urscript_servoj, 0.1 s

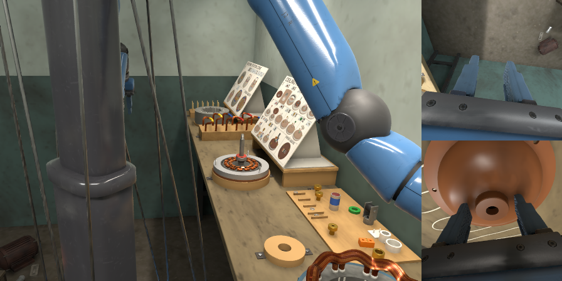R joints 99 31 42 -11 -63 51, -32 -750 43, -22 -14 -97, 56 -83 0, 68. L joints 45 -7 125 1 -103 -2, 347 459 216, 19 18 -97, -67 74 1, 40. Torso joints 845. Base. Camera -447 -541 515, 76 56 -32, 60 -80 2
servoj([1.7289, 0.5375, 0.7265, -0.1987, -1.0959, 0.8935]) # right
rq_move(71) # right
servoj([0.7792, -0.1205, 2.1871, 0.0156, -1.7963, -0.0329]) # left
rq_move(147) # left
set_torso([0.845])
set_base([0.000, 0.000, 0.0000])

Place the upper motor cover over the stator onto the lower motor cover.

servoj([1.7327, 0.5316, 0.7378, -0.1910, -1.0954, 0.8877]) # right
rq_move(180) # right
servoj([0.7789, -0.1214, 2.1882, 0.0154, -1.7962, -0.0326]) # left
set_base([0.000, 0.000, -0.0001])
